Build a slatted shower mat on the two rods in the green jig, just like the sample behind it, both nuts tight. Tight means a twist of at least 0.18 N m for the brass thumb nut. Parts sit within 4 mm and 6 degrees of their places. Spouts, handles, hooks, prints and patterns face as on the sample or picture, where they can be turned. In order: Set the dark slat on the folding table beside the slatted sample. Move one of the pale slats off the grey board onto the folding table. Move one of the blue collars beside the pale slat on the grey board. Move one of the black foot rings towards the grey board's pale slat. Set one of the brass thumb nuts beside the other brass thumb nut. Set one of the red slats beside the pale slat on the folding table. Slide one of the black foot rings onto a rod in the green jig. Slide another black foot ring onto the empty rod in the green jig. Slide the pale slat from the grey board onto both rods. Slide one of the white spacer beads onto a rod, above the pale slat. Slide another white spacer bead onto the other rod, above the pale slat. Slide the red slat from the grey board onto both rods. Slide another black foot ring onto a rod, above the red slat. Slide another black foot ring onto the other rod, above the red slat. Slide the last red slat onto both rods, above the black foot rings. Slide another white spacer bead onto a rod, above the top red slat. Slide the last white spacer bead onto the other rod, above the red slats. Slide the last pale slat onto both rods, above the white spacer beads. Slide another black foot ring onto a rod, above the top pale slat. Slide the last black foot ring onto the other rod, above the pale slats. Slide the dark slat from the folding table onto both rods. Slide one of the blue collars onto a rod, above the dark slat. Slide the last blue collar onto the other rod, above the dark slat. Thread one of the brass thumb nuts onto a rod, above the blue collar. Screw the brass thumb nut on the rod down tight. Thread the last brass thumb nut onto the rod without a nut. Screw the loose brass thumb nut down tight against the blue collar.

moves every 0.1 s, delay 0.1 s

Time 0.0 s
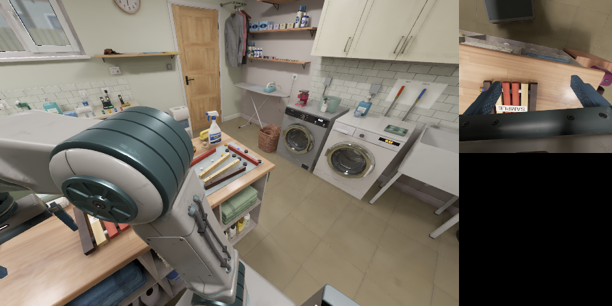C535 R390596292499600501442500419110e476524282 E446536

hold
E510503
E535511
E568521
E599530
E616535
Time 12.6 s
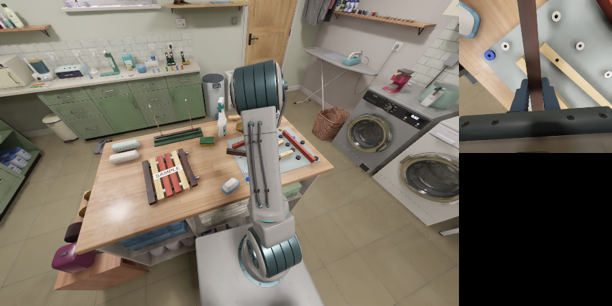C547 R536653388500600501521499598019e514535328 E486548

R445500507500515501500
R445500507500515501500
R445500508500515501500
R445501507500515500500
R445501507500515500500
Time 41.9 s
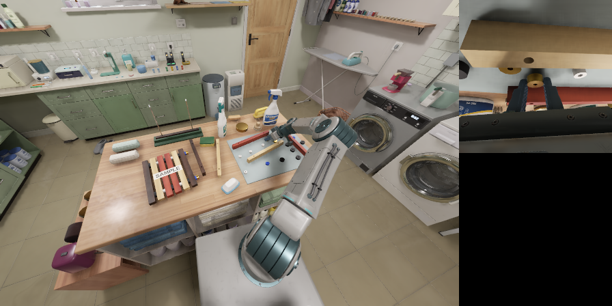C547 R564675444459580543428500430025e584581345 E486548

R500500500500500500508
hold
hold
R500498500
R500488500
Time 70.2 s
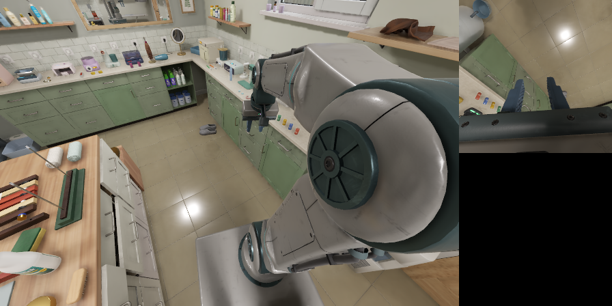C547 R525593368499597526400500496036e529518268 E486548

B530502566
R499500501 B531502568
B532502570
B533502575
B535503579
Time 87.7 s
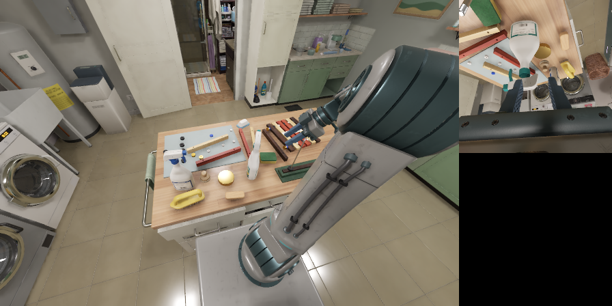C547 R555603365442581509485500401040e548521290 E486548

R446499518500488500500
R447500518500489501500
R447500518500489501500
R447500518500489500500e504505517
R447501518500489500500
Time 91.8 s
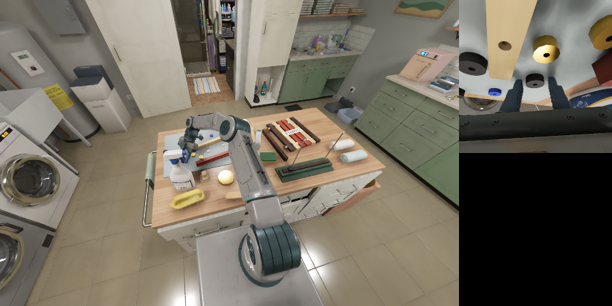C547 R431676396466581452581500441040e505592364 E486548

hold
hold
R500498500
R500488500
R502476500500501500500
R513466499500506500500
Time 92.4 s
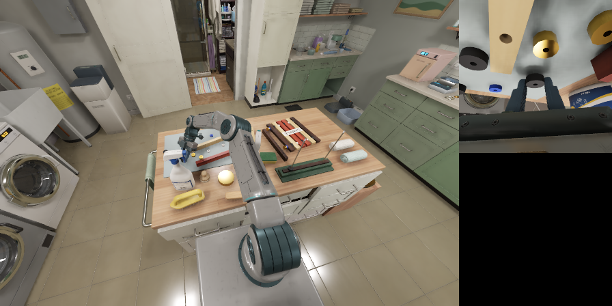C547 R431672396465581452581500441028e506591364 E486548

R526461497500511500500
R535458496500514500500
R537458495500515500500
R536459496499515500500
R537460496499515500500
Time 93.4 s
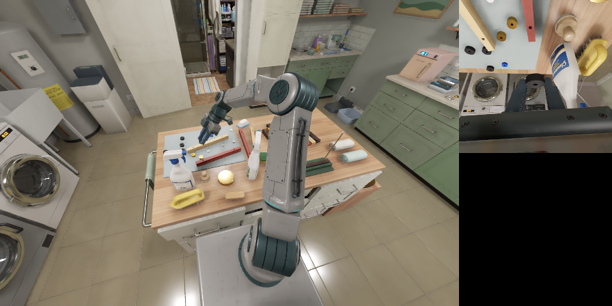C547 R466630392447581476542500409028e539546342 E486548

R540462496500514500500
R542464495500513500500
R543467495500514500500
R546471496499515500500
R549475496499516500500
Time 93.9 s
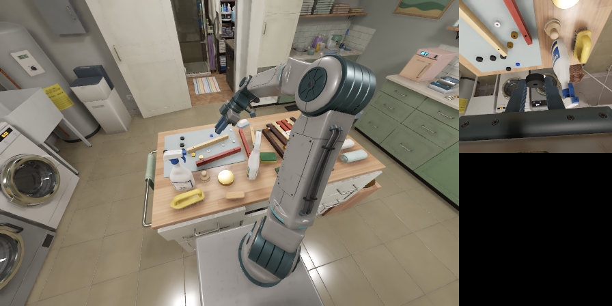C547 R489611389442581491516501401028e546531319 E486548

R551480496500517500500
R553486495500518500500
R554492495500519500500
R555497495500519500500
R555500495500518500500
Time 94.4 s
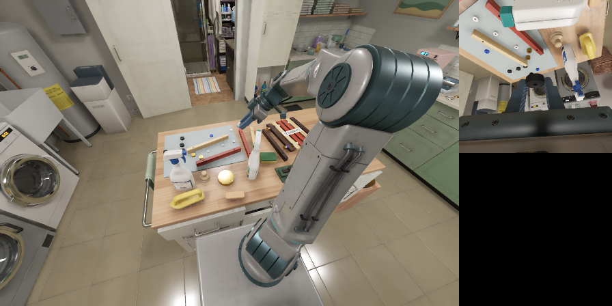C547 R517603387442580511482500402028e546523301 E486548

R556500494500517500500
R556500494499516500500
R556501494499515500500
R556501495500515499500
R556500494500514499500
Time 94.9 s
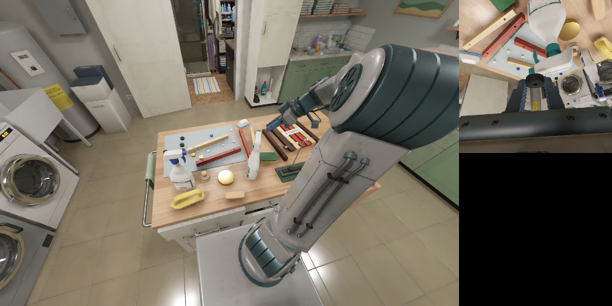C547 R547603383447580527454500411028e546521293 E486548

R556500493500514500500
R557501494500514500500
R557501494500514500500
R556501494500514500500
R556500494500515499500
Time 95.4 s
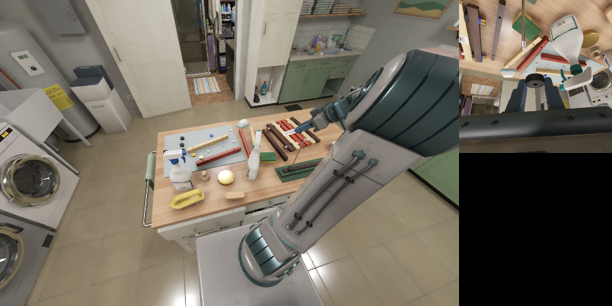C547 R577603380456580540432500426028e553523292 E486548

R556500494500515499500
R554500494500515500500
R550501494500514500500
R538501495500510500500
R524500497500507499500
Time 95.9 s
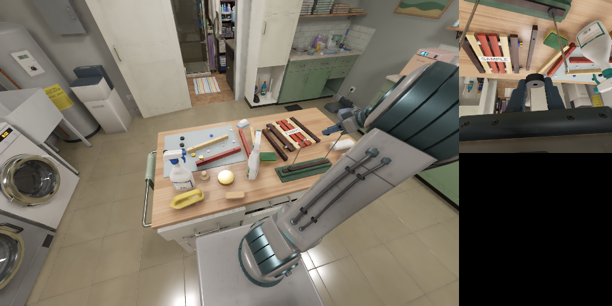C547 R605603376468580550416500446028e561525292 E486548

R511500499
R503500500
hold
hold
R508500505
R518501511500500499500
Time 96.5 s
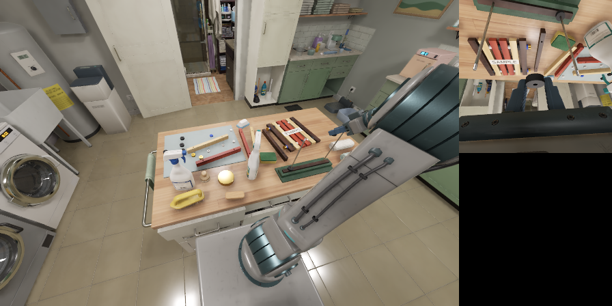C547 R609603376471581551413501450028e564526292 E486548

R529503517501500498500
R536504521501500497500
R538505522501500497500
R535506522501501497500
R525509515501501497500
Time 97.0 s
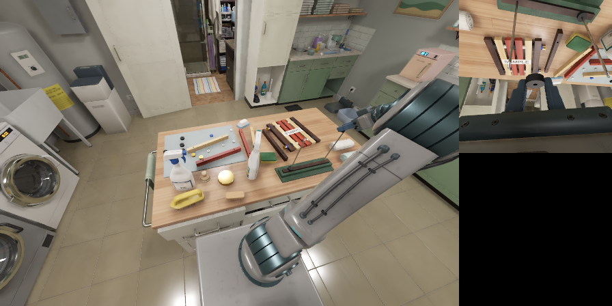C547 R625605385473581552414504450028e576534300 E486548

R514509508
R505506503
R501502501
hold
hold
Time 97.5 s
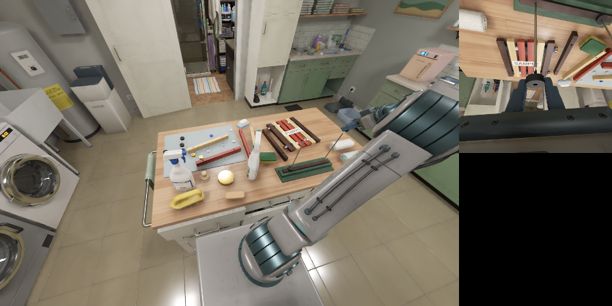C547 R632608389476582553413506450028e581539303 E486548

hold
hold
R500501500
R500503500
R500505499
R500505499
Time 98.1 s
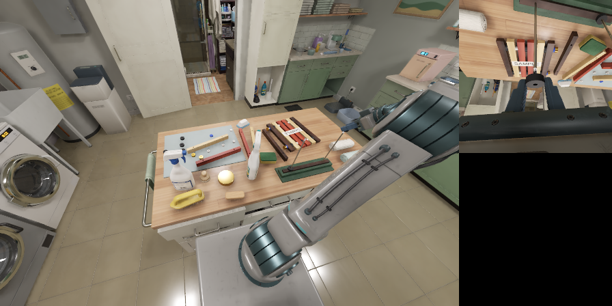C547 R632609389476582553413506450028e581539304 E486548

R500505500
R499505500
R499505500
R500505500
R500505500
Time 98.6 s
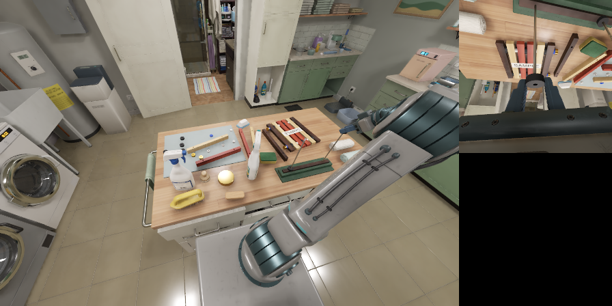C547 R632612389476582553413507450028e582540304 E486548

R499506500
R499504500
R499502500
hold
hold
R500510500499500502500
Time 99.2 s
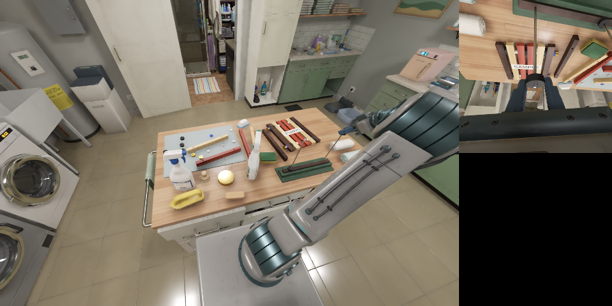C547 R632614389476582553413507450028e582540304 E486548

R500521500499500505500
R500531500499499505500
R500536500499500503500
R500541500
R500544500500500501500
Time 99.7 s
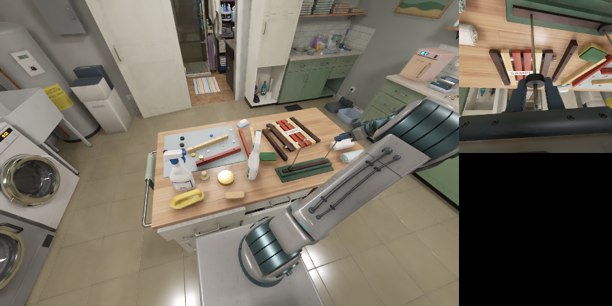C547 R632625389471581551413501450028e587545306 E486548

R500546500
R500546500
R500545500
R500544500
R500541500
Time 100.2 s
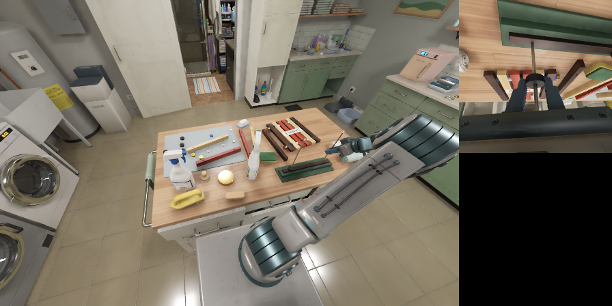C547 R632650389470580551414500450028e596555309 E486548

R500535500
R499525500
R499516500
R499507500
R500502500
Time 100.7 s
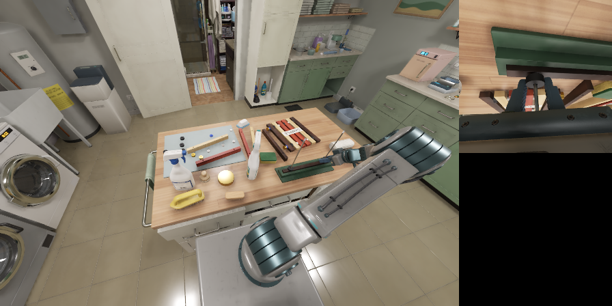C547 R632666389470581551413500450028e601564311 E486548

hold
hold
R500500500500500500510
R500500500500500500508
hold
hold
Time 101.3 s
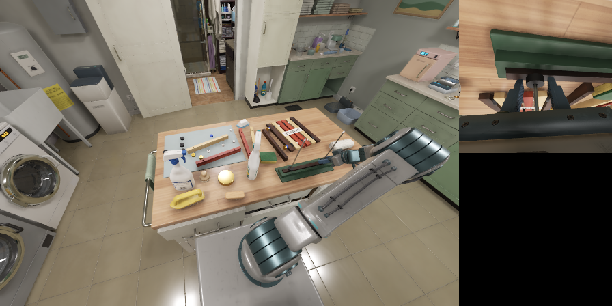C547 R632667389470581551414500450035e602564311 E486548

R502497495
R507492486
R509480478499502500500
R506466476497506500500
R500453479496509501500
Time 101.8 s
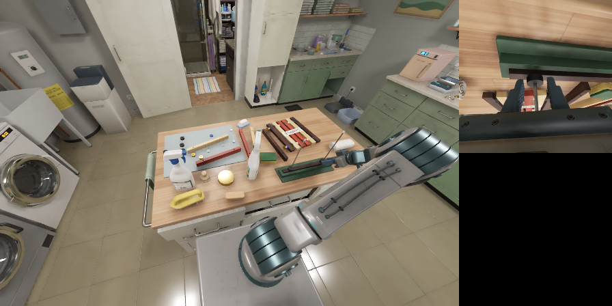C547 R634663384471581551413500451036e601561307 E486548

R496448481495510501500
R494447483495511502500
R491447486494512502500
R483449491493514502500
R473454498493515502500
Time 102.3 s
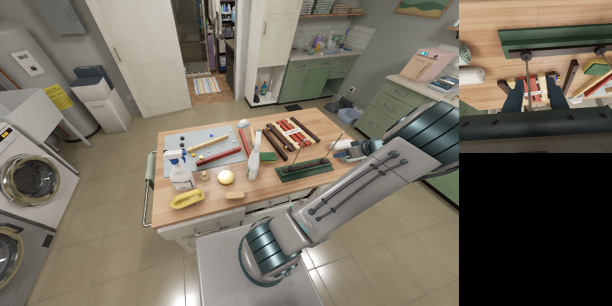C547 R633636374479585549405494469036e585541301 E486548

R463463506493515502500
R457473514493513502500
R453483519494512502500
R451490523495511502500
R450495524495511501500
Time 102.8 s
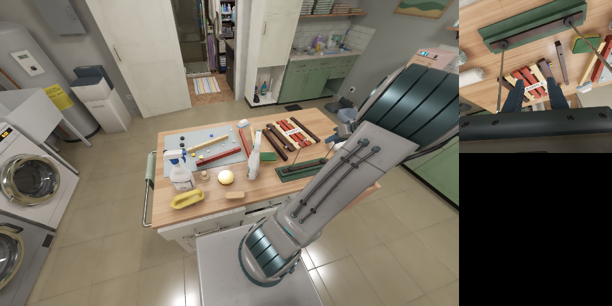C547 R613618378488589543401489496036e562527299 E486548

R450499525495511501500
R450500526495510502500
R450501526495510502500
R450501526495511501500
R450503525495511501500
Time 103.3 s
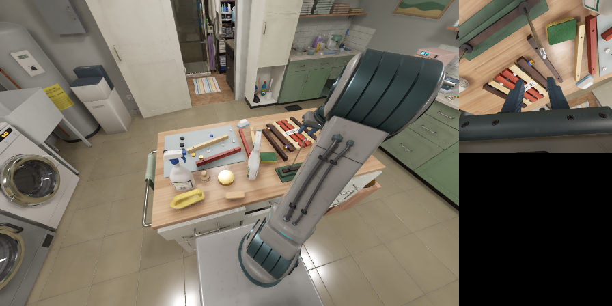C547 R586617392494593537402487516036e549524303 E486548

R450504524496511502500
R450507524496511502500
R450509523495511501500
R449511521495511501500
R449513520495511502500
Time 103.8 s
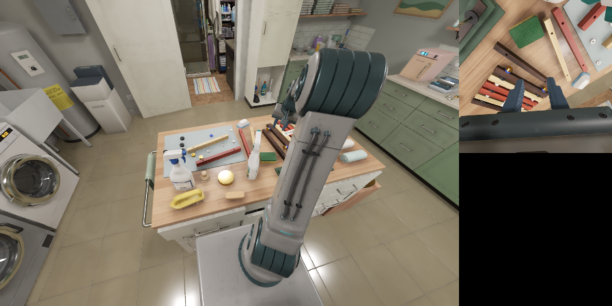C547 R560620405499596530408487537036e539526312 E486548

R450515519495511502500
R450518519495511502500
R450520518496511501500
R450521516496511501500e480516526
R450522516495511501500
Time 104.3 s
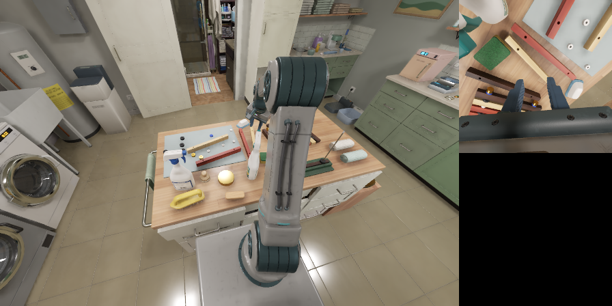C547 R533628415501598521418489555036e529532325 E486548

R451523515495511502500
R451524515496510502500
R451523515496510502500
R451523515495511501500
R451524515495511501500
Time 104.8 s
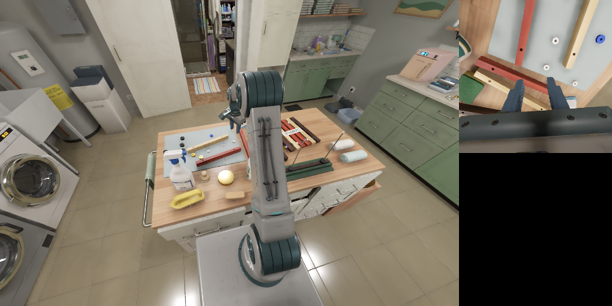C547 R506641424502599512430492571036e516544339 E486548

R451524515496510502500
R453523515496510502500
R455522514496510501500
R461519512497508501500
R472513508498505501500
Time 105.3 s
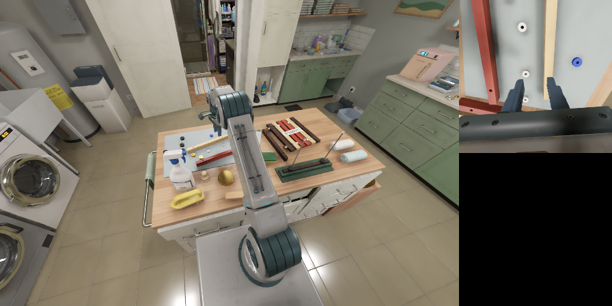C547 R481653432501600503446498584036e501563351 E486548

R485506505499503501500
R494502502
hold
R501500499500500500500
R501500500
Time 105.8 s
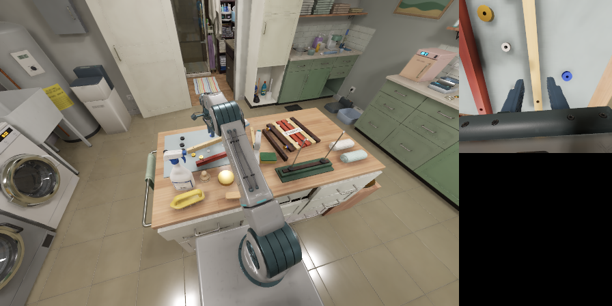C547 R472657434500600501450499587036e497571354 E486548

hold
hold
R500508500500500500495
R500516500
R500523500
R500524500
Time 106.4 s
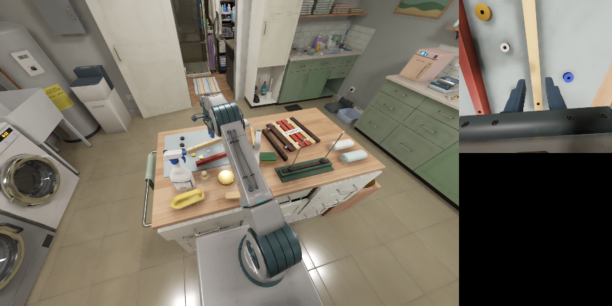C547 R472660435500600501451499587031e497573355 E486548

R500523500
R500520500
R500516500
R500513500
R500507500
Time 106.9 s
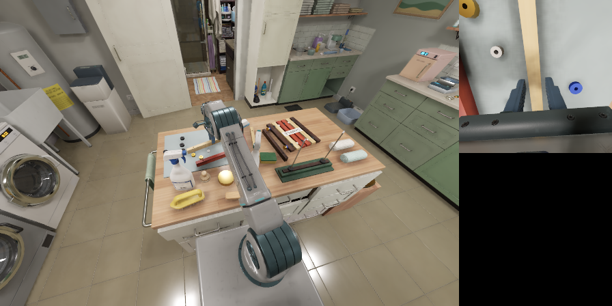C547 R472671435500600501450499587031e496578357 E486548

hold
hold
R500500500
hold
R500500500500500500479
hold
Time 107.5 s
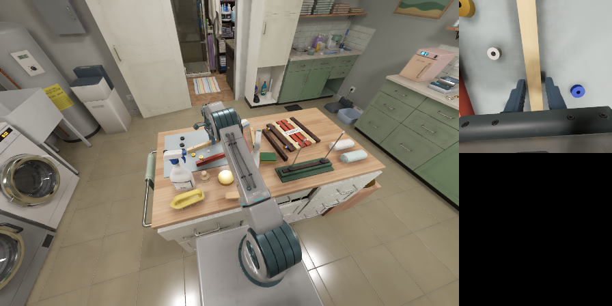C547 R472673435500600501450499587031e496579357 E486548

hold
hold
R500494500
R500482500
R506469498500501500500
R516460494500502501500
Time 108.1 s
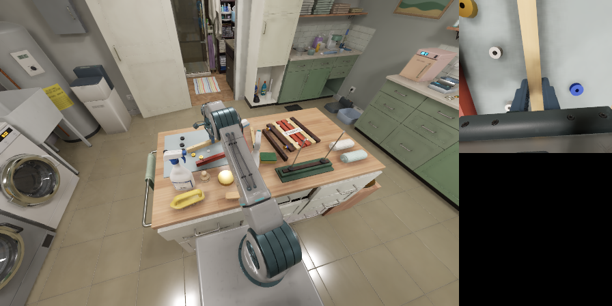C547 R472670434500600501450499587019e496578357 E486548

R526458490500502501500
R534460488500502500500
R539464486499502499500
R541465486499502500500
R541465486500503500500
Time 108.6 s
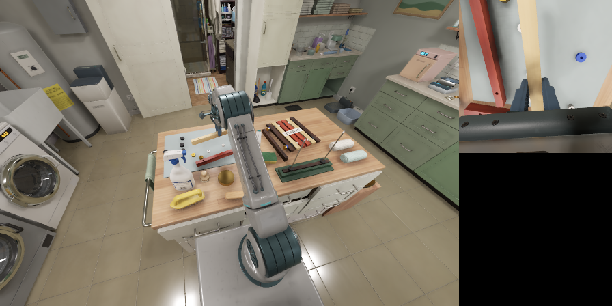C547 R487650429500600501454499589019e504559349 E486548

R541464485500503500500
R540465485
R540465486499502500500
R541465486499502500500
R541465486500503500500
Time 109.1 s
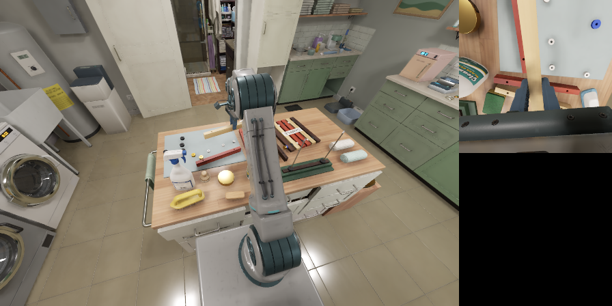C547 R508632422500600501457499590019e515544339 E486548

R540465485
R540465485500502500500
R541466486499502500500
R542467486499503500500
R543470485
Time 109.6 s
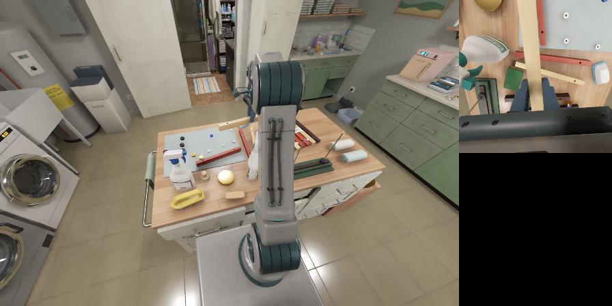C547 R530613414500600501461499592019e524534328 E486548

R545475483500502500500
R548481482500503499500
R551487482
R552493482500502500500
R552497482500503500500
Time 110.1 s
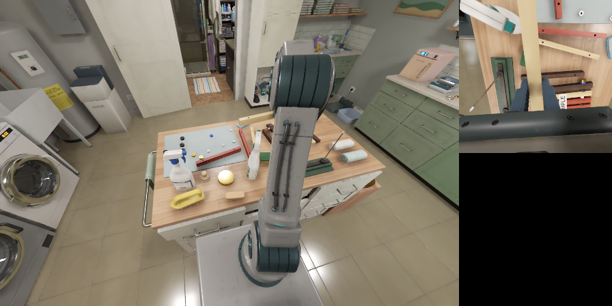C547 R555601405501600501465500594019e532530320 E486548

R552499482500503500500
R551500482500502500500
R552501481500502500500
R552501481500502500500
R552500482500502500500
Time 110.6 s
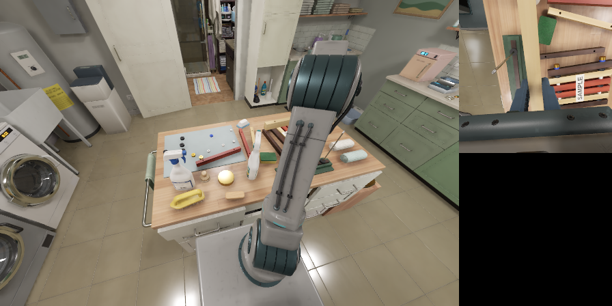C547 R580601396500600501469499595019e541529318 E486548

R552499482500503499500
R550501482
R546504483499502500500
R536509487e520507503
R521513493500501500500e513505501
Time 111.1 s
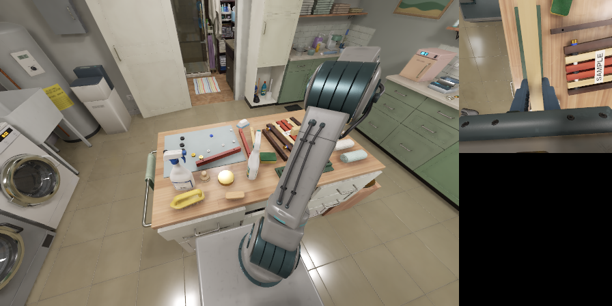C547 R609602385501600500473500596019e551532320 E486548

R508511497
R501505499
R500501500
hold
hold
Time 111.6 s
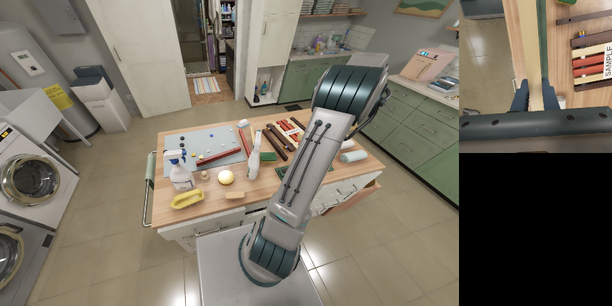C547 R615606383501600500474500597019e555534320 E486548

R499500500
R499502500499500500500
R500504501498500500500
R500505501
R499505500499500498500
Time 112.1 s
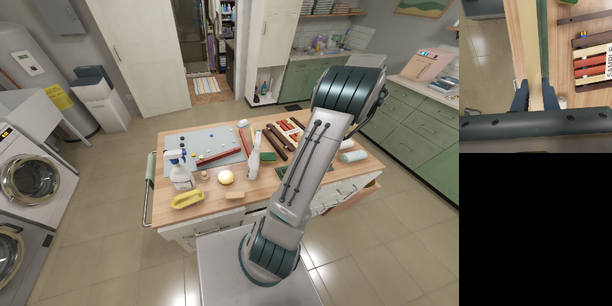C547 R615607383501600498474502597019e555534321 E486548

R498504500499500496500
R498503501
R499504500
R500506499500500500500
R500506499
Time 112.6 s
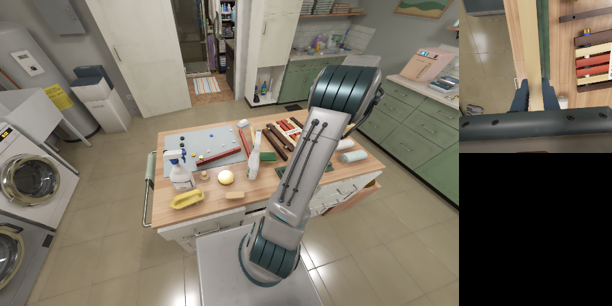C547 R615610383504600497474504597019e553534322 E486548

R499505500
R499504500
hold
hold
R500510499501500502500
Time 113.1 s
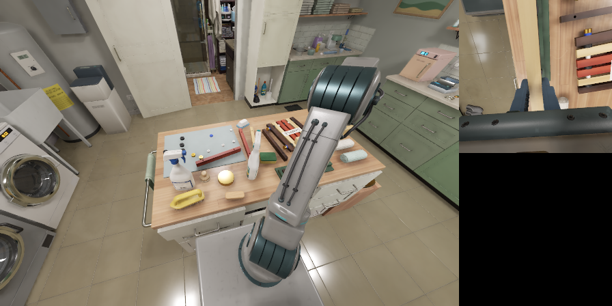C547 R615612383505600498474504597019e553535322 E486548

R501523499503500504500
R501537499
R500544500501500501500
R499548500
R500549500
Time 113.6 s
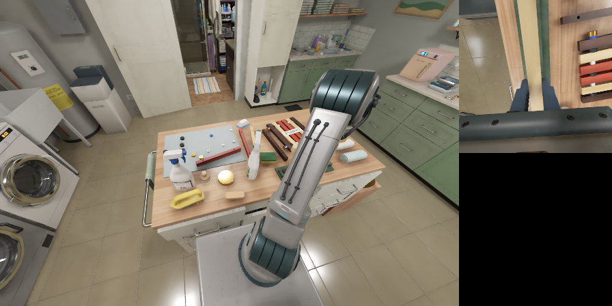C547 R615629383501600500474500597019e557537325 E486548

R500549500
R500549500
R500546500
R500540500
R500529499
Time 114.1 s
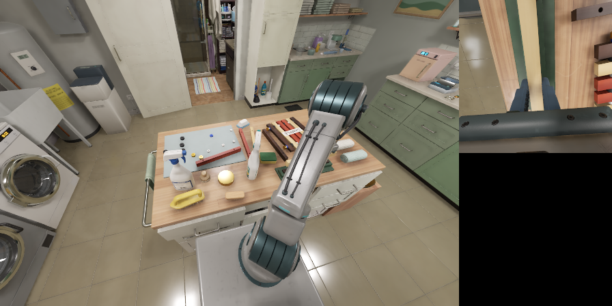C547 R615655383501600500474500597019e562546333 E486548

R500518499
R500508500
hold
hold
hold
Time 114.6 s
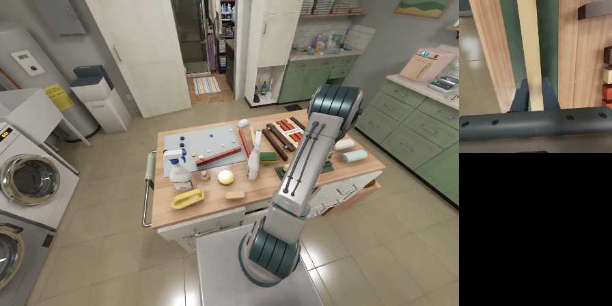C547 R615662383501600500474500597019e564550336 E486548

hold
R500499500500500500510
hold
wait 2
R500494500
R500482500
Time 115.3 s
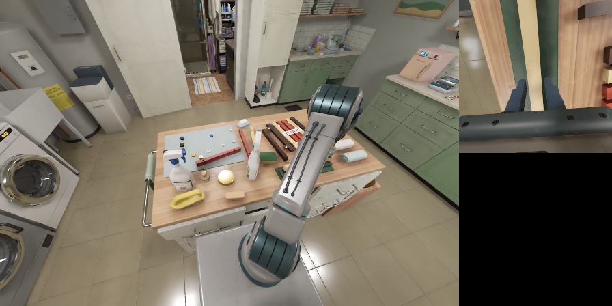C547 R615662383501600500474500597029e564549336 E486548

R499470506501499499500
R497462518502497498500
R495460531502495497500
R493462540503494495500
R488468544504493494500
